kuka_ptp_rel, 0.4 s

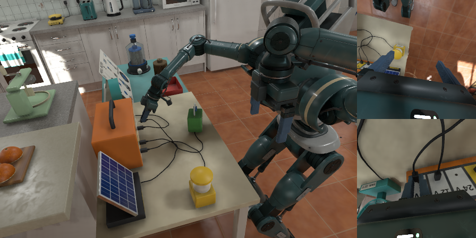R joints 98 47 -114 87 -107 50 -130, 618 -288 74, 51 0 -86, 2 100 1, 14. L joints -7 129 37 105 -44 102 -144, 334 304 386, 0 0 -100, 0 100 0, 110. Torso joints 324. Base. Camera 630 717 748, -15 -80 -58, -97 24 -8

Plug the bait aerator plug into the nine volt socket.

R: PTP_REL {A1 -0.73, A2 -1.38, A3 0.37, A4 -2.60, A5 1.00, A6 -0.47, A7 -1.37}
R: GRIP(0.0)
